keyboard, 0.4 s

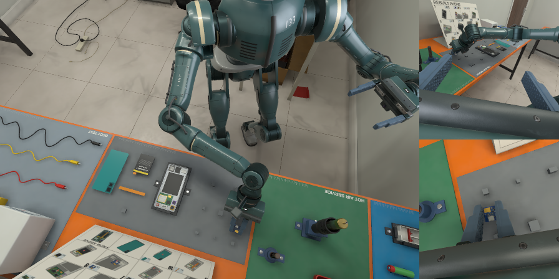R 67 761 54, -22 77 -60, -93 1 36, 19. L 428 537 356, -95 12 -30, -30 3 95, 110. Base. Camera 797, -2 90 44, 100 2 0

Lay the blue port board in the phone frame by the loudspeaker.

R> a55 r7 w56 q2 x4
